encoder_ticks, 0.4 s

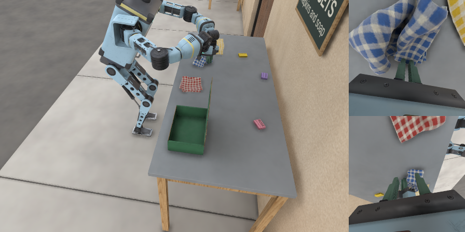R joints 113 49 -82 98 104 -76 -41, 534 -185 138, 1 43 -90, -100 2 0, 43. L joints 110 2 -93 59 84 -83 7, 583 -9 15, 0 0 -100, 77 63 0, 10. Torso joints 386. Base. Camera 554 -1558 973, -11 69 -71, 99 15 0
3338,2606,1120,3164,3230,1186,1577,43,3295,2069,992,2721,3004,1102,2131,10,386,0,0,2048

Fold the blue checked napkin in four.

3338,2605,1120,3163,3230,1185,1576,43,3293,2068,992,2715,3004,1104,2125,9,386,0,0,2048
